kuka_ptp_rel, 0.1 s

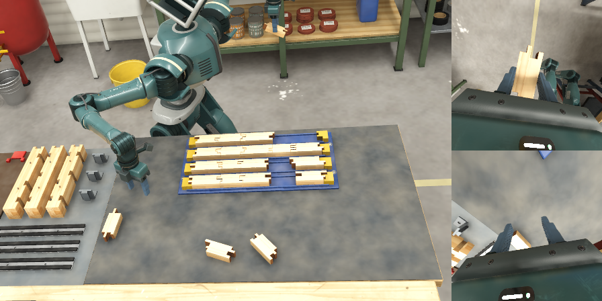R joints 87 132 -83 110 -86 93 -107, 126 -605 113, 1 0 -100, 100 -10 1, 59. L joints 94 114 -75 131 -79 105 32, 221 448 157, 0 0 -100, 25 -97 0, 43. Torso joints 362. Base. Camera 1028 -1459 1332, -39 62 -68, 90 43 -12

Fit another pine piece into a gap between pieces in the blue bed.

R: PTP_REL {A1 0.71, A2 -0.25, A3 -2.25, A4 -5.34, A5 -0.69, A6 -1.50, A7 -9.77}
L: PTP_REL {A1 -0.13, A2 0.12, A3 -0.38, A4 0.11, A5 -0.28, A6 -0.41, A7 -0.08}
L: GRIP(33.6)
SET_torso({t1 2.1})
